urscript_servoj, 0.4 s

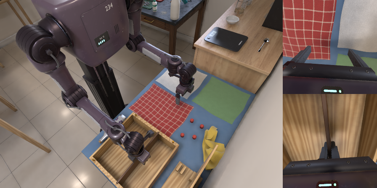R joints -6 0 1 96 -12 -90 -79, 420 -214 57, 0 0 -100, 100 0 0, 7. L joints -12 0 -2 103 0 -91 2, 389 213 64, 0 0 -100, 0 100 0, 110. Torso joints 865. Base. Camera 647 -332 901, -45 39 -80, 75 65 -10
servoj([-0.1028, 0.0001, 0.0115, 1.6775, -0.2060, -1.5712, -1.3799]) # right
rq_move(238) # right
servoj([-0.2086, 0.0081, -0.0387, 1.7957, 0.0036, -1.5866, 0.0359]) # left
rq_move(0) # left
set_torso([0.865])
set_base([0.000, 0.000, 0.0000])

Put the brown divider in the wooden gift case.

servoj([-0.0970, 0.0063, 0.0080, 1.6423, -0.2059, -1.5403, -1.3771]) # right
rq_move(255) # right
servoj([-0.2067, 0.0082, -0.0391, 1.7936, 0.0037, -1.5869, 0.0362]) # left
set_base([0.000, 0.000, 0.0002])
